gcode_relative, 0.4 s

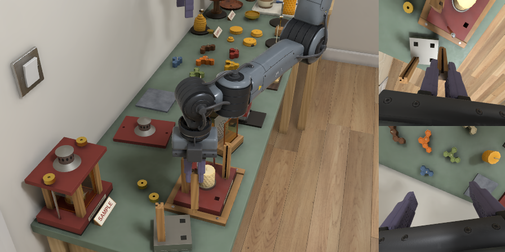R 218 -325 260, 0 0 -100, 0 100 0, 94. L 416 416 176, 0 0 -100, -95 32 0, 17. Base. Camera 639 1112 869, -23 -76 -60, -96 29 0

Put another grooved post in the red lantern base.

T2 G91 G1 X-66.5 Y-36.1 Z-8.3 A-0.3 B0.3 C-14.5 S9.5
